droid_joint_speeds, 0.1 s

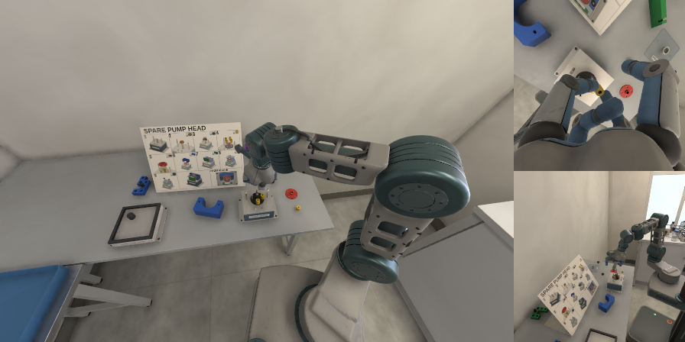R joints 27 -98 5 106 24 58 123, 407 248 1026, 25 7 -97, 29 -96 0, 11, tips 0 -15 157, 62 0 158, 0 15 159, 24 0 98. Torso joints 573. Base. Head 12 49. Camera 17 180 1543, 65 13 -75, 20 -98 0

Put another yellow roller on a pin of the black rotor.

[0.70, -0.67, 0.48, -0.43, -0.04, -0.06, 0.01, 1.00, 0.000, 0.000, 0.000, 0.000, 0.000, 0.000, 0.000, 0.000, 0.000, 0.000, 0.000, 0.000, 0.009, 0.000, 0.000, 0.00, 0.00, 0.00]
